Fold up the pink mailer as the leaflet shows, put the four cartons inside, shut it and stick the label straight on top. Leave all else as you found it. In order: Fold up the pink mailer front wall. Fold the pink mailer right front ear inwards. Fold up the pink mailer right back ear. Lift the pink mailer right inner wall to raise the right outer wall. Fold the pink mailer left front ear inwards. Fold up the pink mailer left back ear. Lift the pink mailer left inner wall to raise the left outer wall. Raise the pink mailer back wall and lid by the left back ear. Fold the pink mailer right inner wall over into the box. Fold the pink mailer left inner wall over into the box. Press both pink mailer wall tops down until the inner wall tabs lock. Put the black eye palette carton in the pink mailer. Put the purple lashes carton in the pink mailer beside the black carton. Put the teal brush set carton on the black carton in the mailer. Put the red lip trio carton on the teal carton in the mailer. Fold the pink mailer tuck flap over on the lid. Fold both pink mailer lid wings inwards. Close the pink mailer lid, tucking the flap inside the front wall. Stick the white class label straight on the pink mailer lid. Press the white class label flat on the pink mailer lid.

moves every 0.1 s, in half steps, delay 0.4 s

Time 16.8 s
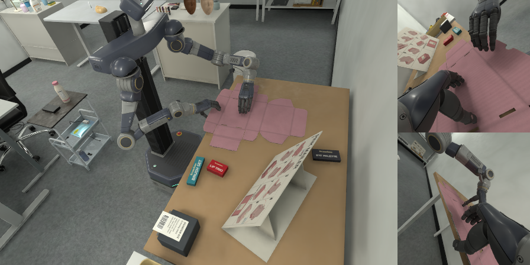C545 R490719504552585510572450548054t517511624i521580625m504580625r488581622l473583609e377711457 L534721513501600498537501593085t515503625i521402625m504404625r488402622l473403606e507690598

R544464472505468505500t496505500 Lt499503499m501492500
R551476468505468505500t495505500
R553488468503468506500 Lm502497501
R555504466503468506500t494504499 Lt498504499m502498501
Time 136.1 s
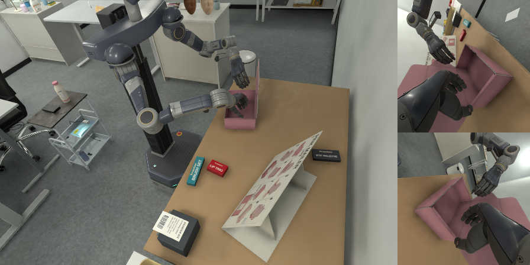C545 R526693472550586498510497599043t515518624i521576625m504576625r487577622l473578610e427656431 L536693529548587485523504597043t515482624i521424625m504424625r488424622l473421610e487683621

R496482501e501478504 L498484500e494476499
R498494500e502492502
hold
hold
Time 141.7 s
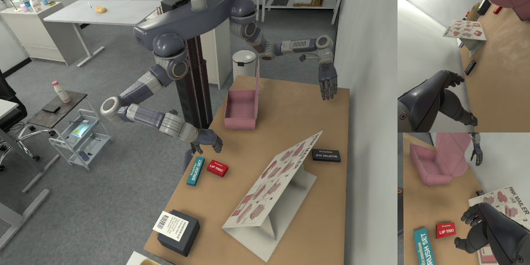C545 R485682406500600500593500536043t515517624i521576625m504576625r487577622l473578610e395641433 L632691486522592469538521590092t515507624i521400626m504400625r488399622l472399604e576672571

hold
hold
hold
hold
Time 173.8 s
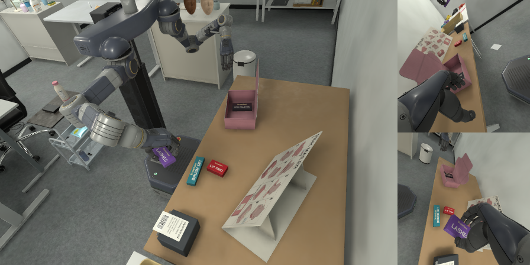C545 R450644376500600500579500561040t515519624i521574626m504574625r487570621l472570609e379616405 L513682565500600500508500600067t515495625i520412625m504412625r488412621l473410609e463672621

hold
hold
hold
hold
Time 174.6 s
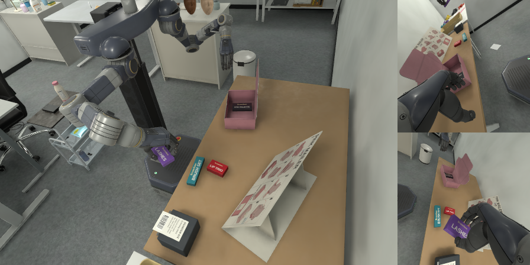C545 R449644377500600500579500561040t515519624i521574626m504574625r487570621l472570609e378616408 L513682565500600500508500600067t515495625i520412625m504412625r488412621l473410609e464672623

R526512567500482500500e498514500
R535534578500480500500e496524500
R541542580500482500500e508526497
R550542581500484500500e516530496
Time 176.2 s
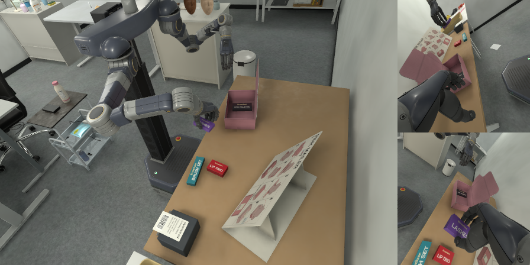C545 R485665431500600500551500586040t516519624i521574625m504574625r487569621l472570609e397627405 L513682565500600500508500600067t515495625i520412625m504412625r488412621l473410609e464672623

R553540576500488500500e577518521
R553540576500486498500e578518527
R553538576500486498500e578516533
R553538576500486498500e579516539
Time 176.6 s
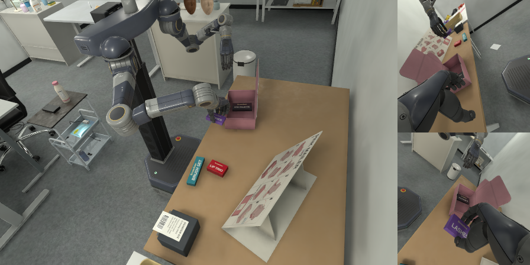C545 R497675448500600500541500591040t516520624i521574625m504574625r487569621l472570609e413631406 L513682565500600500508500600067t515495625i520412625m504412625r488412621l473410609e464672623

R553540576500486498500e578516545
R555540576500488498500e576514552
R553540576500488500500e575514560
R553540576500486500500e572514568
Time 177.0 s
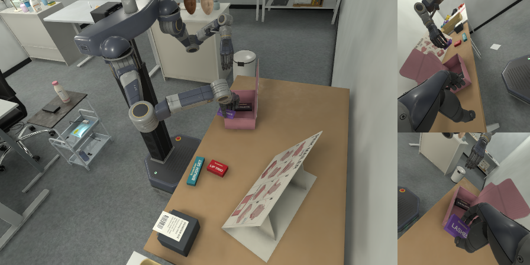C545 R510684465499600500531500595040t516520624i521574625m504574625r487569621l472570609e430635412 L513682565500600500508500600067t515495625i520412625m504412625r488412621l473410609e464672623

R549536571500486498500e567512571
R529522543
hold
hold
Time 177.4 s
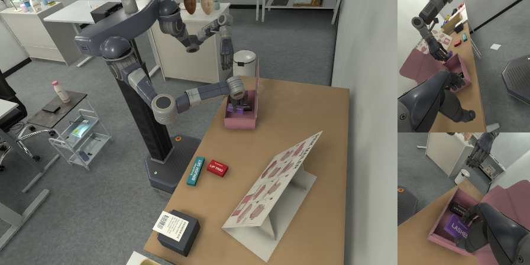C545 R522693482499600500522500598040t516520624i521574625m504574625r487569621l472570609e448638424 L513682565500600500508500600067t515495625i520412625m504412625r488412621l473410609e464672623

hold
hold
R498498502
R500508502
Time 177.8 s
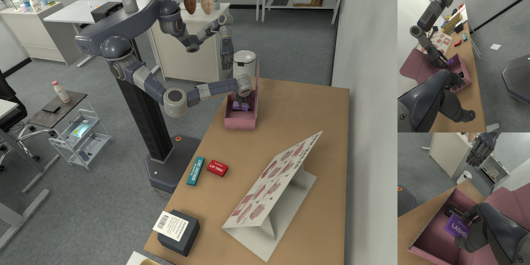C545 R528698490500600500517500599040t516520624i521574625m504574625r487569621l472570609e457639433 L513682565500600500508500600067t515495625i520412625m504412625r488412621l473410609e464672623

R502526500
R502544498
R502556498
R500560498
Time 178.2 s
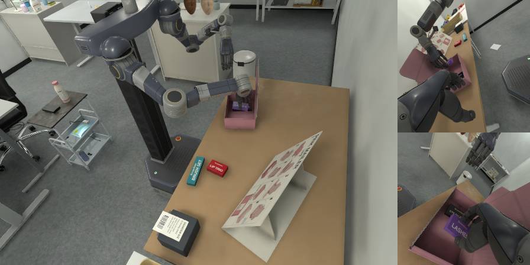C545 R528698490500600500517500599040t516520624i521574625m504574625r487569621l472570609e456639433 L513682565500600500508500600067t515495625i520412625m504412625r488412621l473410609e464672623

R498560500e502522520
R498550500
R496538498
R496524498
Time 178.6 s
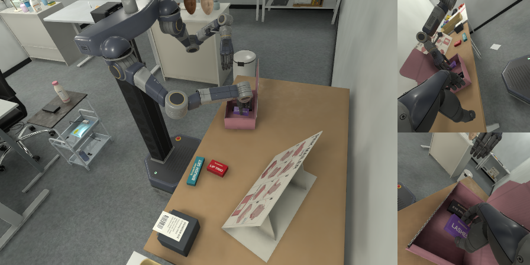C545 R529708489500600500517500599040t516520624i521574625m504574625r487569621l472570609e457644436 L513682565500600500508500600067t515495625i520412625m504412625r488412621l473410609e464672623

hold
R500508496
hold
Rt498514497i500492499r500500501
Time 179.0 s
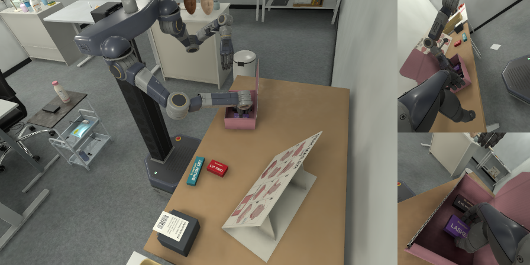C545 R529718490500600500517500599040t516519624i521574625m504574625r487569621l472570609e457649440 L513682565500600500508500600067t515495625i520412625m504412625r488412621l473410609e464672623

Rt499507499i500496500m500498500
Rt500501500i499500500m499500500r499500500
Rt500499500i500501500m500502500r500502500l500502500
Rt500498500i500503500m500503500r500503500l500503500
Rt500497500i500504500m501504500r500505501l500505500
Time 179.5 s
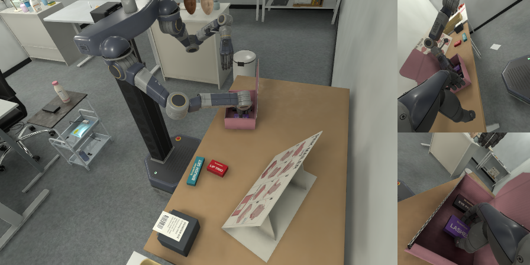C545 R529718490501600501517499599040t516519624i521574625m505573625r488569620l472570609e457649440 L513682565500600500508500600067t515495625i520412625m504412625r488412621l473410609e464672623

Rt499493500i500507500m500507500r500509502l500511500
Rt499494500m500506500r500511502
Rt499497500r500510501
Rr500506500l500504500
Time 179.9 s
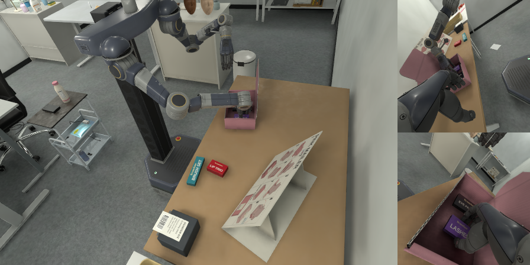C545 R529719490501600500517499599044t517516624i521575625m504575625r488569619l473572609e457649440 L513682565500600500508500600067t515495625i520412625m504412625r488412621l473410609e464672623

Rr500502500
hold
hold
hold
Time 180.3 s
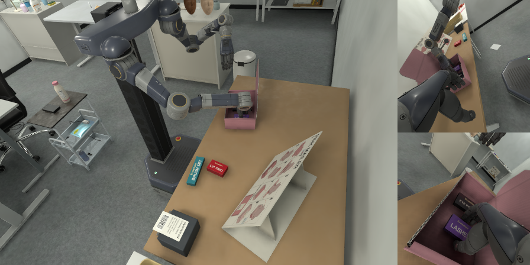C545 R529720489500600500517500599057t516510624i521582625m505582625r488581622l473582609e457650441 L513682565500600500508500600067t515495625i520412625m504412625r488412621l473410609e464672623

hold
R496498498
R496498496
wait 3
R498460500t500492500i500508500m499508500r500508500l500505500
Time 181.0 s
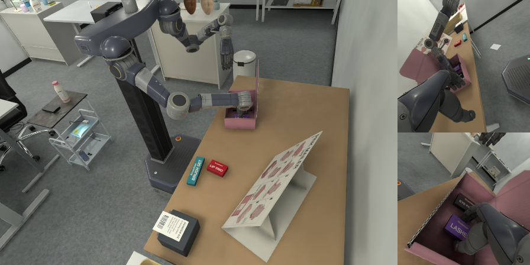C545 R529719489500600500517500599057t515511624i521582625m505583625r488583622l473585609e457649440 L513682565500600500508500600067t515495625i520412625m504412625r488412621l473410609e464672623

R498422500t500491500i500510500m499510500r500510500l500507499e501464476
R498408496e501456472
R491416493500504500500l500504499e495462470
R484428484502516500500e479474460
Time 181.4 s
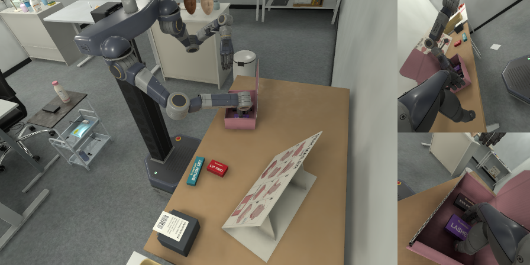C545 R529719489500600500517500599057t515510624i521583625m505583625r488583622l473586609e457649440 L513682565500600500508500600067t515495625i520412625m504412625r488412621l473410609e464672623

R477440474502526500500e466478452
R470450467500532500500e456478447
R466456464500534502500e450478447
R463458462500536502500
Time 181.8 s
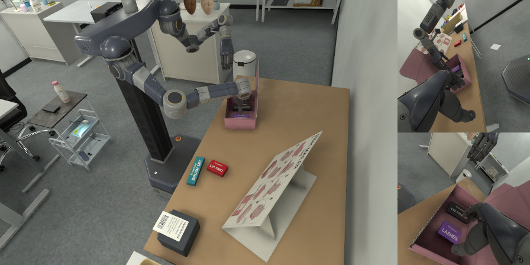C545 R528700488500600500520500598075t515502624i521592625m504592625r488593622l473593608e456641434 L513682565500600500508500600067t515495625i520412625m504412625r488412621l473410609e464672623

R466458464500538500500
R466460464500538500500
R463464460500538500500
R458478451500538500500e436476465
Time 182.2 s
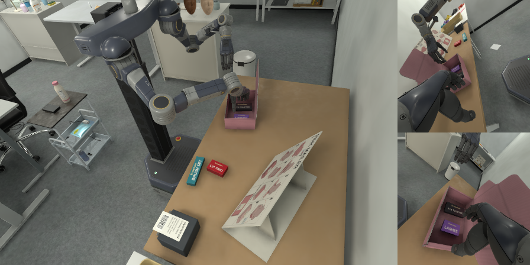C545 R522689481500600500543500590076t515502624i521592625m504592625r488593622l473593608e446636422 L513682565500600500508500600067t515495625i520412625m504412625r488412621l473410609e464672623

R453494443500536502500e430478468
R448512434502536500500e416494471
R445526426500538500500e409504476
R443530422500538500500e408506485
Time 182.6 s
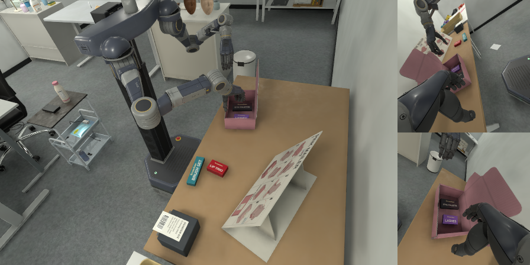C545 R514681472500600500568500574076t515502624i521592625m504592625r488593622l473593608e433631413 L513682565500600500508500600067t515495625i520412625m504412625r488412621l473410609e464672623

R441530422500536500500e409510493
R441532422500536502500e411510498
R443532422500536502500e416508504
R443530424500536500500e417508510
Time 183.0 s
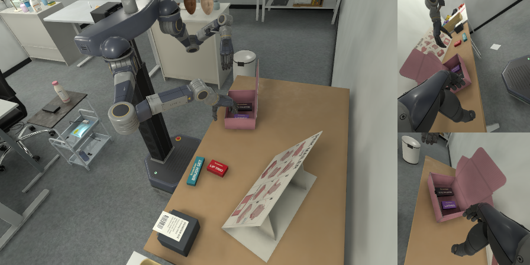C545 R503684457500600500586500551076t515502624i521592625m504592625r488593622l473593608e415629406 L513682565500600500508500600067t515495625i520412625m504412625r488412621l473410609e464672623

R443530424498538500500e421512515
R443530422498538500500e424510519
R443530422500536500500
R443530424500536500500
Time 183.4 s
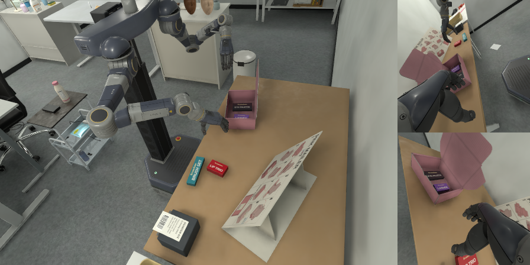C545 R490691439500600501597500525076t515502624i521592625m504592625r488593622l473593608e394631406 L513682565500600500508500600067t515495625i520412625m504412625r488412621l473410609e464672623

R443532424500538502500
R443530422500538500500
R447528428498534500500e459510525
R467516458498520500500e479502512
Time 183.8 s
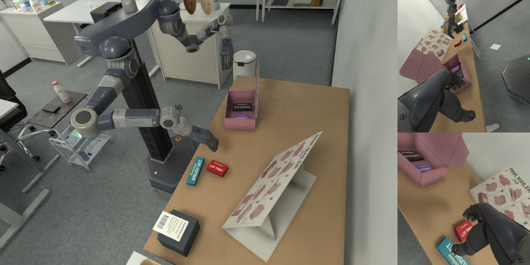C545 R477698422500600500600500497076t515502624i521592625m504592625r488593622l473593608e377633410 L513682565500600500508500600067t515495625i520412625m504412625r488412621l473410609e464672623

R488504485e495502505
R498500500
hold
R500504502t500504500i500496500m500496500r500496500l500495501
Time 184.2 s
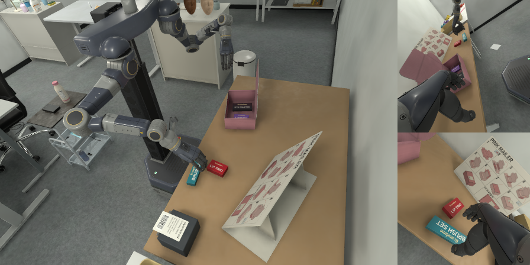C545 R466705406500600500596500470076t515502624i521592625m504592625r488593622l473593608e365637417 L513682565500600500508500600067t515495625i520412625m504412625r488412621l473410609e464672623

R502528504t500512500i500488500m500488500r500488500l500488501
R503554506500498500500t500512500i500488500m500488500r500488500l500495501
R503556506t500503500i500499500m500499500r500494500l499498499
R502544504t500514498i500494499m500497499r500496500l499498499
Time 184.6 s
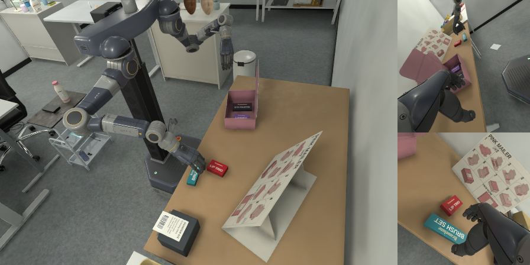C545 R466705405500600500595500470075t515502624i521592625m504592625r488593622l473592608e364638417 L513682565500600500508500600067t515495625i520412625m504412625r488412621l473410609e464672623

R500536504t500499500i500499500m500499500
R498528502t500511499i500492499m500494499
R498516500t501520496i500487499m501491499
R498504500t500498500i501500500m500498500
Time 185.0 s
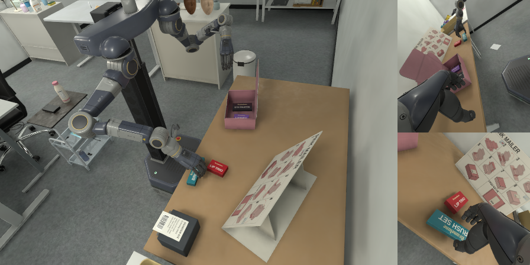C545 R466716406500600500596500471056t515512624i521583625m504583626r488581622l473584609e365643418 L513682565500600500508500600067t515495625i520412625m504412625r488412621l473410609e464672623

Rt499491501
Rt499489501i500504500m500503500
Rt500496500m500501500
hold
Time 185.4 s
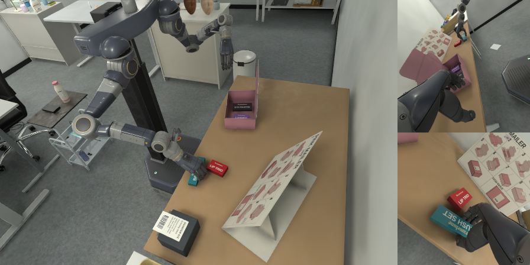C545 R466721406500600500596500471036t515524623i521575625m504576625r488579622l472581609e366647420 L513682565500600500508500600067t515495625i520412625m504412625r488412621l473410609e464672623

hold
R500498502t500501500
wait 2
R498500502
hold
Rt500505500i500496500m500496500r500495500l500494500
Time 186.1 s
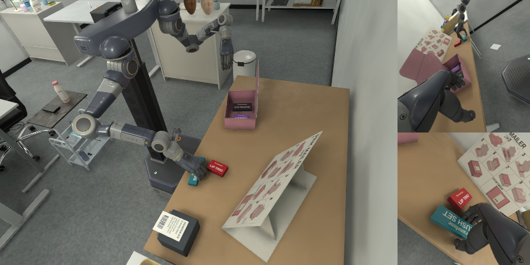C545 R467721406500600500596500471049t515515624i521579625m504578625r488579622l472581609e366647420 L513682565500600500508500600067t515495625i520412625m504412625r488412621l473410609e464672623

hold
Ri500495500m500496500r500495500l500494500
Rt500504500i500496500m500496500r500495500l500494500
Ri500496500m500496500r500495500l500494500
Rt500499500i500496500m500496500r500494500l500495500
Rt500502500i500501500m500501500r500499500l500499500
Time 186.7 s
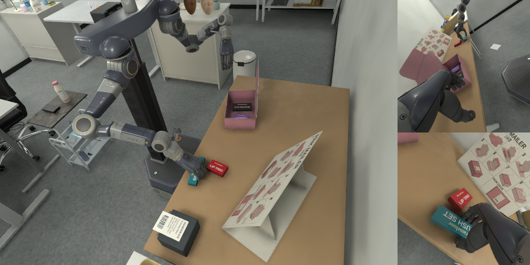C545 R467721406500600500596500471041t515519624i521575625m504575625r488575622l472575609e366648420 L513682565500600500508500600067t515495625i520412625m504412625r488412621l473410609e464672623

Rt500509499i500499500m500500499r500499499l500501500
Rt500516497i500496499m500498499r500498499
Ri500493499
Rt500513497i500492498m500495499l500499500
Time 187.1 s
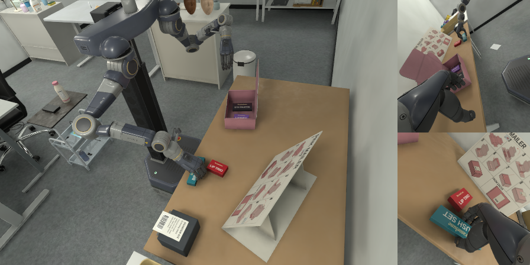C545 R467721406500600500596500471038t515518624i521571625m504571625r488570622l472569609e366648420 L513682565500600500508500600067t515495625i520412625m504412625r488412621l473410609e464672623

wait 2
R503462508i500493499e501476488
R508424517500498500500t500514497e500462482
R518414536e508470483
R529422555500498500500
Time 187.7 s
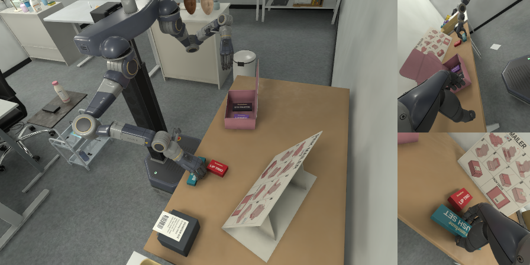C545 R467721406500600500596500471035t516522624i521572625m504572625r487571622l472569609e366648420 L513682565500600500508500600067t515495625i520412625m504412625r488412621l473410609e464672623

R536426564500496500500
R538428568500496500500
R541434572500496500500
R543446574500496500500e569488472
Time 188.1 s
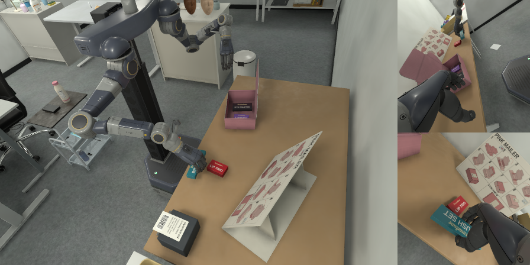C545 R469708410500600500596500471035t516522624i521572625m504571625r487571622l472569609e367642417 L513682565500600500508500600067t515495625i520412625m504412625r488412621l473410609e464672623

R549470579500496500500e584498474
R556492584500496500500e597516483
R559506588e606526494
R559510588500496500500e609526503
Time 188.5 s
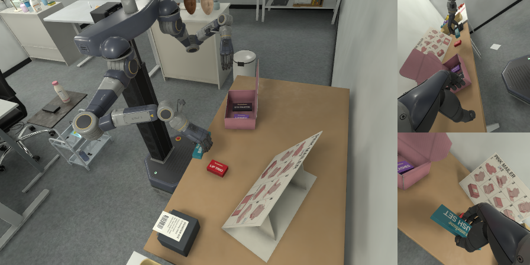C545 R478693425500600500597500474035t516522624i521572625m504571625r487571622l472569609e375640412 L513682565500600500508500600067t515495625i520412625m504412625r488412621l473410609e464672623

R559512588e612524513
R559512588500496500500e609522522
R559512588e606518530
R559512588500498498500e605514538
